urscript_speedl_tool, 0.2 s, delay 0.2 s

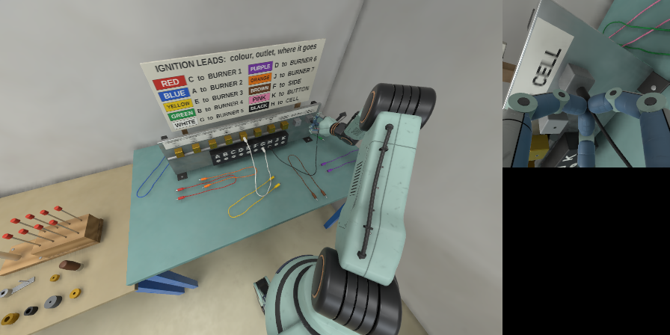R 338 559 751, -32 42 85, 16 91 -39, 4, tips 0 -8 132, 9 6 133, -9 6 133. Base. Camera 1547, 0 78 62, 100 0 0

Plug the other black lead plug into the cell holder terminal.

speedl(in_tool([-0.001, -0.007, 0.015, 0.00, 0.00, 0.00]), a=5)
rq_move(255)
set_thumb([0.000, 0.000, 0.000])
set_index([-0.010, -0.005, -0.005])
set_middle([0.010, -0.005, -0.005])
set_base([0.000, 0.000, 0.00])
